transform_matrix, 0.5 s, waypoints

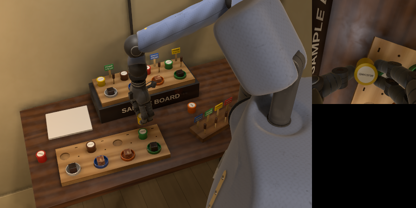R 562 -646 92, 0 0 -100, -75 66 0, 30, tips 0 -26 177, 15 27 178, -15 27 178. Base. Camera 110 559 1298, 23 -71 -66, -96 -27 -4
matrix: -0.664 -0.748 0.001 0.562 -0.748 0.664 -0.001 -0.646 0.000 -0.002 -1.000 0.092; gripper: 0.030; thumb: 0.000 -0.026 0.177; index: 0.015 0.027 0.178; middle: -0.015 0.027 0.178
base: 0.000 0.000 0.000

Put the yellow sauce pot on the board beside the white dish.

matrix: -0.974 -0.226 0.001 0.672 -0.226 0.974 -0.003 -0.556 0.000 -0.003 -1.000 0.104; gripper: 0.016; thumb: 0.000 -0.021 0.175; index: 0.015 0.023 0.178; middle: -0.015 0.023 0.177
base: 0.000 0.000 0.001
